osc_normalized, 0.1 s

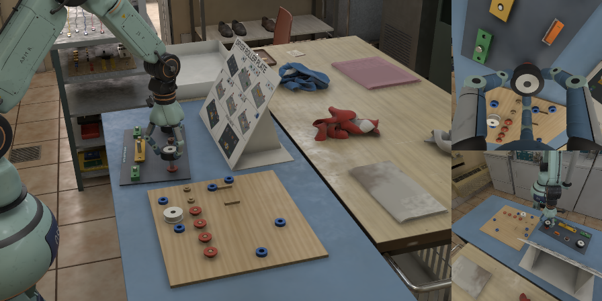R 433 217 938, 0 1 -100, 99 -14 -1, 51, tips 0 -33 146, 30 17 146, -29 17 146. Base. Camera 260 -1212 1685, 20 86 -47, 97 -25 -4

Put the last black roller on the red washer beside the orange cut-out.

[0.001, 0.001, -0.014, 0.000, 0.000, 0.000, 0.49, 0.000, 0.000, 0.000, 0.000, 0.000, 0.000, 0.000, 0.000, 0.000, 0.000, 0.000, 0.000]
